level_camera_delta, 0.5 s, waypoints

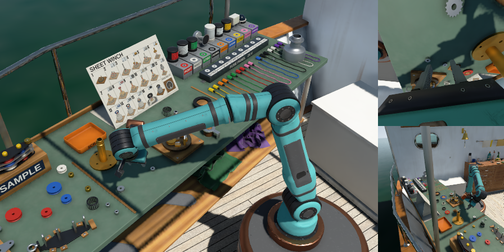R -206 1092 1088, 8 88 47, -99 0 17, 44. Base. Camera 1168, 0 64 77, 100 0 0

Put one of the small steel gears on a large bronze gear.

R440528426500503500500 B500500500
